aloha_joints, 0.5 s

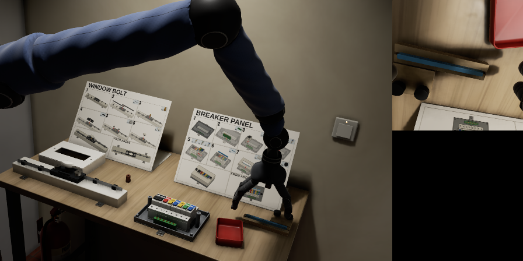R joints 40 123 -91 94 -40 22 2, 125 -1008 79, 6 0 -100, 34 94 2, 152, tips 0 -88 176, 15 87 178, -15 87 178. Torso joints 757. Base. Camera -966 -582 829, 90 -15 -40, -12 -99 9
[0.697, 2.144, -1.584, 1.639, -0.690, 0.388, 0.030, 1.00, 0.000, -0.088, 0.176, 0.015, 0.087, 0.178, -0.015, 0.087, 0.178, 0.757, 0.000, 0.000, 0.000]

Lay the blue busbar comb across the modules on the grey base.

[0.734, 2.130, -1.603, 1.611, -0.696, 0.366, 0.154, 1.00, 0.000, -0.088, 0.176, 0.015, 0.086, 0.178, -0.015, 0.086, 0.178, 0.757, 0.000, 0.000, 0.000]
